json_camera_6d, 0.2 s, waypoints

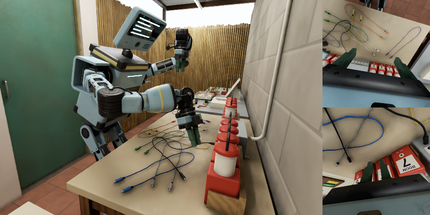R 150 152 724, 24 97 -9, 76 -13 64, 21. L 120 -238 1069, -3 97 24, 39 -21 90, 110. Base. Camera 413, 3 -97 -25
{"right": {"position": [0.150, 0.152, 0.724], "rotation": [-0.608, 0.222, 0.763, 0.756, -0.132, 0.641], "gripper": 0.021}, "left": {"position": [0.120, -0.238, 1.069], "rotation": [-0.922, -0.120, 0.368, 0.386, -0.214, 0.897], "gripper": 0.110}, "base": [0.000, 0.000, 0.000]}

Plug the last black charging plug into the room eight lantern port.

{"right": {"position": [0.115, 0.163, 0.679], "rotation": [-0.468, 0.200, 0.861, 0.867, -0.087, 0.491], "gripper": 0.021}, "left": {"position": [0.120, -0.238, 1.069], "rotation": [-0.922, -0.121, 0.368, 0.386, -0.215, 0.897], "gripper": 0.110}, "base": [0.000, 0.000, 0.000]}
